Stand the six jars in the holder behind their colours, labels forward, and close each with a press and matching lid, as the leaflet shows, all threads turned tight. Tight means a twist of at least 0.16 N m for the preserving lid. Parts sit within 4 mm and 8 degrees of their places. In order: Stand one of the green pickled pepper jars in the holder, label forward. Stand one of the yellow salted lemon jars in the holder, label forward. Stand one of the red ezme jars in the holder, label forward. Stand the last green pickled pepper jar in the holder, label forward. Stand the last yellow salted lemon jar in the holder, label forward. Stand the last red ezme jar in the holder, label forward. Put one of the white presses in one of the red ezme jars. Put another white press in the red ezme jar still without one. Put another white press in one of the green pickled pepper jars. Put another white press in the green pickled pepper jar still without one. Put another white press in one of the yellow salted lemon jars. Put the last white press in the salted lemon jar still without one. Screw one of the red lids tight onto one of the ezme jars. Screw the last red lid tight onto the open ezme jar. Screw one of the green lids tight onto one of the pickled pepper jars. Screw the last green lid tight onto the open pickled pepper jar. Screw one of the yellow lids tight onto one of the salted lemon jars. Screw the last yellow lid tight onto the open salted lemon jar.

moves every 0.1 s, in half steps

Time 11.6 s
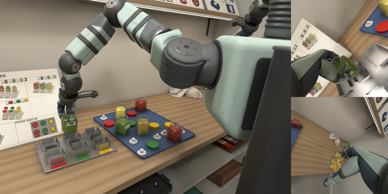C519 R601520477501600499495501600081t513490603i518589604m503590605r489590602e657457416 L431591438500600500559500419048t513490605i518430605m503429605r489429602e480489426

hold
hold
hold
L513504494
L522514489500498500500
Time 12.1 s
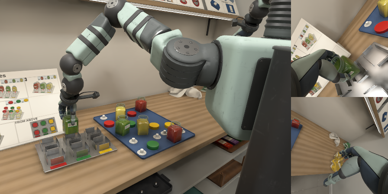C519 R601520477501600500495501600081t513490603i518589604m503590605r489590602e657457416 L432592437500600500559500420048t513490605i518430605m503429605r489429602e480489426

L520522490
L511526495
L503528497
L501524498
L503522497
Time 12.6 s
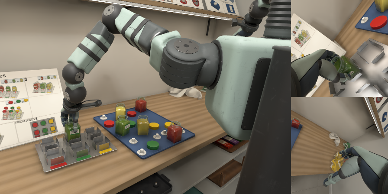C519 R600520477501600499495501600081t513490603i518589604m503590605r489590602e657457416 L434600437500600500560500420048t513490605i517430605m503429605r489429602e478494427

L503518497
hold
hold
L505496496
hold
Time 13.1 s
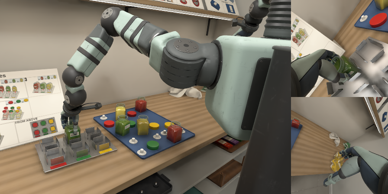C519 R601520477501600499495501600081t513490603i518589604m503590605r489590602e657457415 L434602437499600500560500420048t513490605i517430605m503429605r489429602e477496427

L503498497t499474494i500515498m501508499r501504499
Lt499491499i500505500m500503500r500501500
L505496496t500501500i500499500m500499500r500499500
L505494496
L504492499t500501500
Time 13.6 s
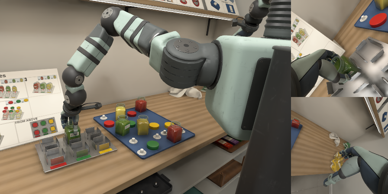C519 R601520477501600500495501600081t513490603i518589604m503590605r489590602e657457415 L434602436500600500560500420052t513492605i517427605m503427605r489427602e477496427

L504492499i500500501m500499500r500499500
L503488497t500503500i500498500m500498500r500497500
L503472497t500507500i500494500m500493500r500493500
L502452499t500505500m500495500r500495500
L506438505500502500500t500506500i500494500m501494500r500494500
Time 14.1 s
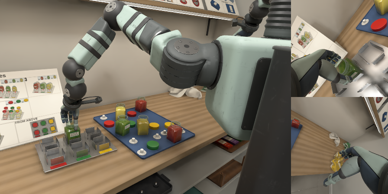C519 R601520476501600500495501600081t513490603i518589604m503590605r489590602e657457416 L434594437500600500560500420064t513498605i517421606m503421605r489420602e479492427

L513436515500506500500
L529454535500510500500i500499500m500499500r500499500
L545476560500516500500i500502500m500501500
L556492579500520500500m500502500r500502500
L564498592500522500500m500502500
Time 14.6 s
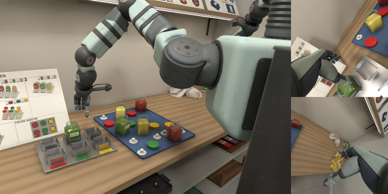C519 R601520477501600499495501600081t513490603i518589604m503590605r489590602e657457416 L444586452500600500549500413068t513501605i517421606m503420605r489419602e490484431

L569500594500522500500
L569500594500524500500e560510535
L569500593500524500500e559512531
L569500593500522500500e553512526
L569498593500522500500e546514522
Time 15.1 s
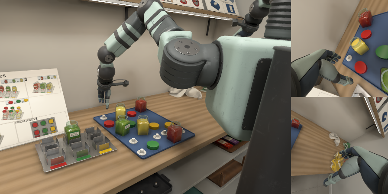C519 R601520477501600500495500600081t513490603i518589604m503590605r489590602e657457415 L463587478500600499529500404068t513501605i517421606m503420605r489420602e506486439

L566500591502522499500e539518520
L558502579502520499500e530522518
L548502563500516500500
L534502544500512500500
L520502527500508500500
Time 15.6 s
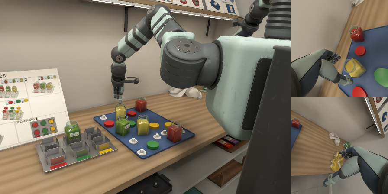C519 R601520477501600499495501600081t513490603i518589604m503590605r489590602e657457415 L475587496500600499514499401068t513501605i517421606m503420605r489420602e514490443

L510500512
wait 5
L499498498
hold
hold
hold
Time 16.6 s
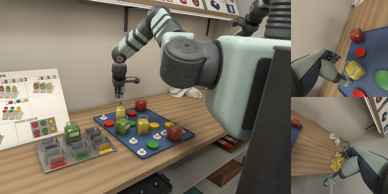C519 R601520477501600500495501600081t513490603i518589604m503590605r489590602e657457415 L476588497500600500513500401068t513501605i517421606m503420605r489420602e514491444

L500516500502498499500
L500538500502494499500
L502554499
L499560498t500499500i500501500m500502500r500501500
L501550498t500496500i500504500m500505500r500504500
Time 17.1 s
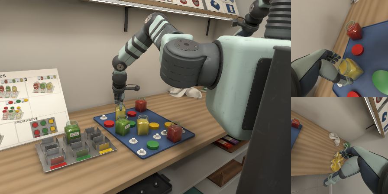C519 R601520477501600499495501600081t513490603i518589604m503590605r489590602e657457415 L476598497500600500516500401067t513501605i517421606m503421605r489420602e512498446

L501532498t500496500m500505500
L501512498t500496500i500504500m500505500r500504500
Lt500496500i500504500m500505500r500504500
L501498498t500496500i500504500m500505500r500504500
Lt500496500i500504500m500505500r500505500
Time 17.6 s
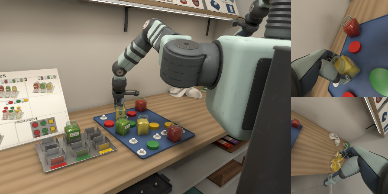C519 R601520476501600500495500600081t513490603i518589604m503590605r489590602e657457415 L476603497500600500516500401054t513495605i517428605m503429605r489426602e511502447

Lt500496500i500504500m500501500r500505500
Lt500501500i500504500r500505500
Lt500499500i501500500m500501500r500505500
Lt500486499i500506499m500505499r500502500
Lt501473496i500513499m500508499r501503499
Lt502465492i499518497m500510498r501505499
hold
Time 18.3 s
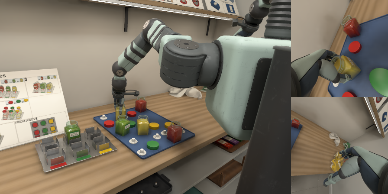C519 R601520476501600500495501600081t513490603i518589604m503590605r489590602e657457415 L476603497500600500516500401048t513492604i518431605m503431605r489432602e511502447

Lt502466492i499519497m500512498
hold
hold
L501476498
L498452494500504500500
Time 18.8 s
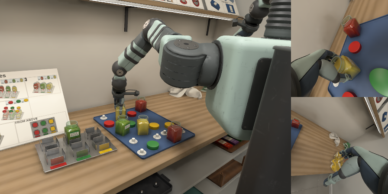C519 R601520477501600499495501600081t513490603i518589604m503590605r489590602e657457415 L476602497500600500516500401048t513492605i517431605m503431605r489432602e511501446

L489430476500522500500
L478422454500540500500
L466422435502552499500
L461430422502556499500
L457438417500556500500
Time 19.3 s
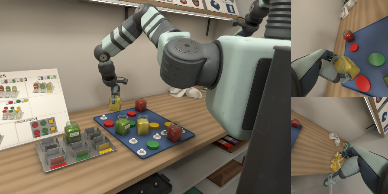C519 R601520476501600500495500600081t513490603i518589604m503590605r489590602e657457415 L469583485500600500480500402048t514492605i517431605m503431605r489432602e501490439

L456446415500556500500
L455462409500558500500e410492443
L453480403499558498500t500466491e402494427
L453490403499556498500e406502421
L457496408500552500500e423510429
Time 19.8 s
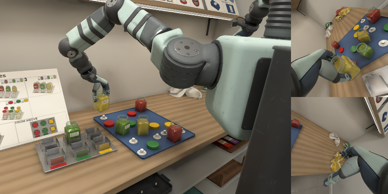C519 R601520477501600499495501600081t513490603i518589604m503590605r489590602e657457415 L456576461500600500434500425048t513492605i517431605m503431605r489432602e478487423

L467514428500542500500e439520441
L480534452500530500500e452530458
L491552476500516500500e468542482
L499562490500506500500
L503552497
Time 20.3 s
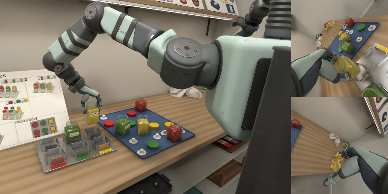C519 R601520477501600499495501600081t513490603i518589604m503590605r489590602e657457416 L451587450500600500418500443048t513492605i517431605m503431605r489432602e467496415

L501532498
L503512497
hold
hold
hold
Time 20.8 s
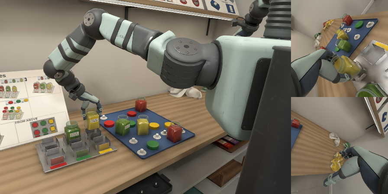C519 R601520476501600500495500600081t513490603i518589604m503590605r489590602e657457415 L451592449500600500418500442048t513492605i517431605m503431605r489432602e466499415

hold
hold
hold
L504496499t499466491i500519496m501512497
hold
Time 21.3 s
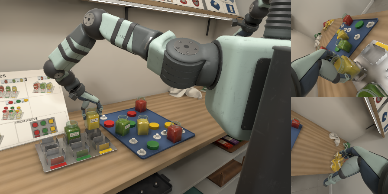C519 R601520477501600500495501600081t513490603i518589604m503590605r489590602e657457415 L451592450500600500418500442048t512492604i517432605m503431605r489432602e466499415

hold
hold
L503512497
L506528498500502500500
L504534499
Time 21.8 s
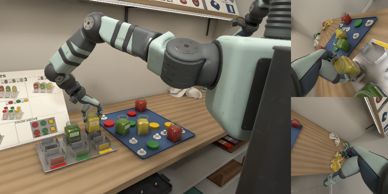C519 R601520476501600500495501600081t513490603i518589604m503590605r489590602e657457415 L451596450500600500418500443048t511492604i517432605m503431605r489432602e466502416

L504530499
L503526497t502465492i500518497
L503522497
L503512497
hold
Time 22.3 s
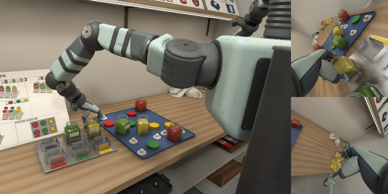C519 R601520477501600500495501600081t513490603i518589604m503590605r489590602e657457415 L451603450500600500418500443048t511492604i518432605m503431605r489432602e465508416

Lt503465492
hold
Lt502473495i499514498m500508498r500503500
Lt501491500i500505500m500503500r500501500
L503496497t499500500i500499500m500499500r500499500
L503494497t500501500
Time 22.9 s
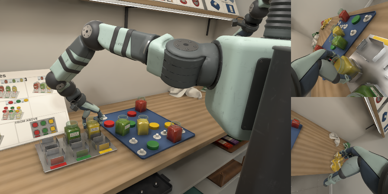C519 R601520477501600499495501600081t513490603i518589604m503590605r489590602e657457415 L451603450500600500418500443050t511494605i518431605m503431605r489431602e465507416

L501492498i500499500m500499500r500499500
L501492498t500500499i500499500m500499500r500499500
L501490498t500502500i500497500m500497500r500497500
L504470499t500506500i500493500m500494500r500494500
L502452499t501507500i500491500m500491500r501491500
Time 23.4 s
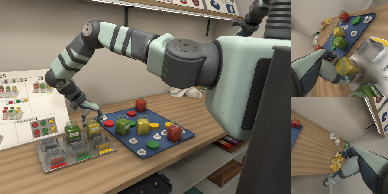C519 R601520476501600500495501600081t513490603i518589604m503590605r489590602e657457415 L451599450500600500418500443058t511498604i518427605m503427605r489427602e465505416

L502464499t501504500i500494500e501470489
L503486497t501501500i500498500m500498500r500497500e496484485
L503492497500498500500r500499500e495484483
L511468501500488500500e506456486
L524444505500472500500e523430493
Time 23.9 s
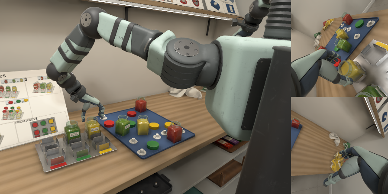C519 R600520477501600500495501600081t513490603i518589604m503590605r489590602e657457415 L452593450501600500420500440067t512501604i518421605m503421606r489421602e466496412

L549454511501452502500e540422507
L571476515501436502500
L581490514498430501500
L582498511498428501500
L582500511500426500500
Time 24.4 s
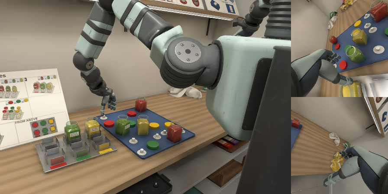C519 R601520477501600499495501600081t513490603i518589604m503590605r489590602e657457416 L469586454500600500465500406067t512501604i518421605m503421606r490421602e478478416

L582498509500426500500
L581498506498428501500
L578500504499432502500e599476553
L570500505501440502500e601484548
L561498503500448500500e603490541
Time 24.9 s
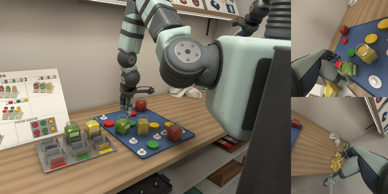C519 R601520477501600499495501600081t513490603i518589604m503590605r489590602e657457416 L490587456500600499528499404067t512501604i518421605m503421606r490421602e500470426

L552498499500452500500e620498540
L549500498500452500500e647508539
L554500499501450502500e645516526
L556500498501448502500e615516510
L562500499501442502500e585512500
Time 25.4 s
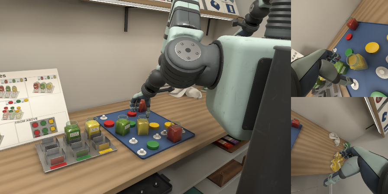C519 R601520477501600500495501600081t513490603i518589604m503590605r489590602e657457415 L505587457500600499567500426067t512501604i518421605m503421606r490421602e534472433

L570500498501432502500e558510498
L576498497501426502500e528512502
L580498495501424502500e510518512
L581500493500426500500e502528520
L582500489500426500500e506532521
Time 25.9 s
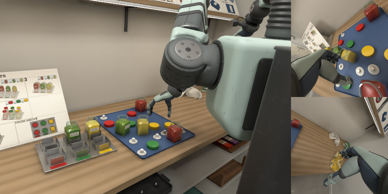C519 R601520476501600500495500600081t513490603i518589604m503590605r489590602e657457415 L526587456500600500598500482067t512501604i518421605m503421606r490421602e542476435

L573500487500432500500e513532517
L563502488500442500500
L547504489498456501500
L531504491498470501500
L517502495500484500500
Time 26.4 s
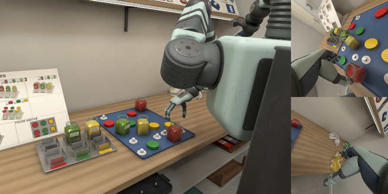C519 R601520477500600500495500600081t513490603i518589604m503590605r489590602e657457415 L541587454500600499595500531067t512501604i518421605m503421606r490421602e545483438

hold
hold
hold
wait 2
L495500497
hold
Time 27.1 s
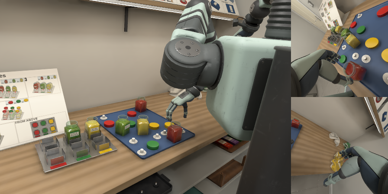C519 R601520477500600500495501600081t513490603i518589604m503590605r489590602e657457415 L542588454500600500594500533067t512501604i518421605m503421606r490421602e545483438

L495500497
L498500499
hold
L499500498500496500500
L499508496500484500500
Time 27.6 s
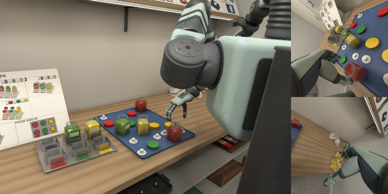C519 R601520477500600500495501600081t513490603i518589604m503590605r489590602e657457415 L542588454500600500594500534067t512501604i518421605m503421606r490421602e545483438

L499518496500470500500
L499532496500456500500
L499542496500450500500t500497500i500501500m500501500r500501500
L499548496500466500500t500494500i500504500m500505500r500504500
L499550496t500494500i500504500
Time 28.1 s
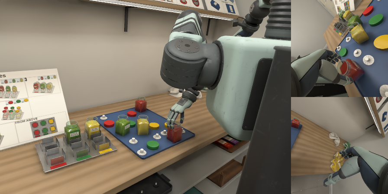C519 R601520477500600499495501600081t513490603i518589604m503590605r489590602e657457415 L541597453500600499577500564063t513498604i518422605m503423606r490422602e540494444

L499538496t500494500i500504500m500505500r500504500
L499524496502500499500t500494500i500504500m500505500r500505500
L499512496t500499500i500504500m500505500r500505500
Lt500501500i500504500m500505500r500505500
Li500505500m500500499r500505500
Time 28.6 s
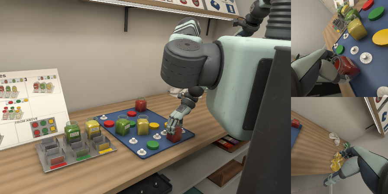C519 R601520476500600500495500600081t513490603i518589604m503590605r489590602e657457415 L541603453500600500577500564052t513495604i518429605m503430606r490429602e541499446

Li500505500r500505500
Li500501500m500499500r500499500
Lt501486500i500505500m500504500r500501500
Lt501473496i500512498m500508499r500503499
L499498498t502464493i499518497m500511498r500505499
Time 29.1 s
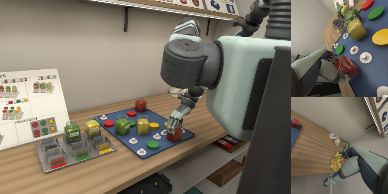C519 R601520477500600499495501600081t513490603i518589604m503590605r489590602e657457415 L541603453500600500577500564048t513493604i518431605m503431605r489431602e541499446

Lt502466493
Lt502466492i499520496m501512498r501505500
Li500520496m501511498
Lr501505500
L499494498
L498476499
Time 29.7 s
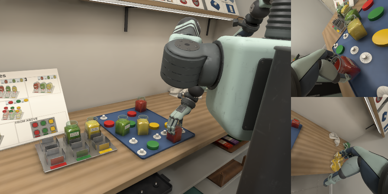C519 R601520477500600500495501600081t513490603i518589604m503590605r489590602e657457415 L541603453500600500577500564048t513492605i518432605m503431605r490431602e541498446

L494452500500504500500
L479428500500526500500
L462412499500550500500
L444410500500564500500
L431420499500568500500
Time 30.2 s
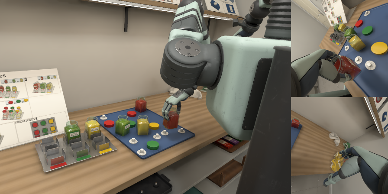C519 R601520476500600499495501600081t513490603i518589604m503590605r489590602e657457415 L534585454500600500593500537048t514492605i518432605m503431605r490431602e539480438

L415442500500568500500
L404464501500568500500t500466491
L398482499500568500500
L394492493499568498500
L395496489499568498500
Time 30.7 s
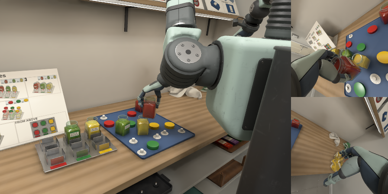C519 R601520477500600499495501600081t513490603i518589604m503590605r489590602e657457415 L509576453500600499597500474048t513492605i518432605m503431605r490431602e524466428

L399494488502568499500
L409494487502562499500
L419494486502554499500e345506418
L427494486502548501500e344520393
L435496485501542502500e367528380
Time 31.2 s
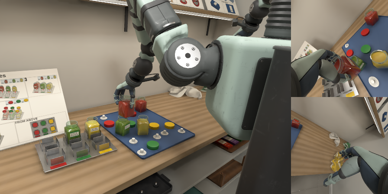C519 R601520477501600499495501600081t513490603i518589604m503590605r489590602e657457415 L484576450500600500569500428048t513492604i518432605m503431605r490431602e486465409

L444496487501540502500e406528384
L450498487500538500500e456508415
L446498485500542500500e501482454
L432496482500548500500e515478479
L419492480502554501500e504494486
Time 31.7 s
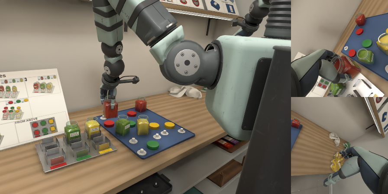C519 R601520476501600499495501600081t513490603i518589604m503590605r489590602e657457416 L468576446501600499537499407048t513492604i518432605m503431605r490431602e475466390

L409494474502562501500e489512497
L403496468502568499500e480526516
L401496462502570499500e471542529
L403496461502568499500e459560531
L409494460502566499500e449576519
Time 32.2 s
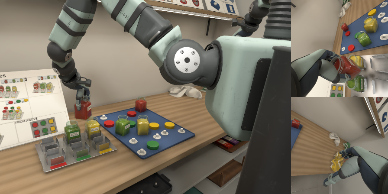C519 R600520476501600500495500600081t513490603i518589604m503590605r489590602e657457416 L442576438500600500477500403048t513492604i518432605m503431605r490431602e469475393

L412494457500566500500e441592492
L419496457501562502500
L426496461502556501500
L433504463501552502500
L442520467499548502500
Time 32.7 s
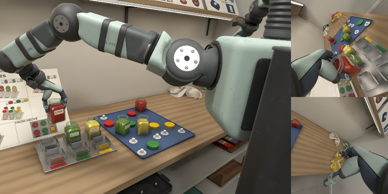C519 R600520476501600500495500600081t513490603i518589604m503590605r489590602e657458415 L421577428500600501429501430048t513492604i518432605m503431605r490431602e454503384

L459536474499534502500
L482554487500516500500
L498558494
L503546497
L503526497
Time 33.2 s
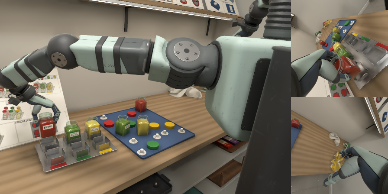C519 R601520477501600499495501600081t513490603i518589604m503590605r489590602e657458415 L415591424501600500418500442048t513492604i518432605m503431605r490431602e453517384

hold
L504498499
hold
hold
L508510498
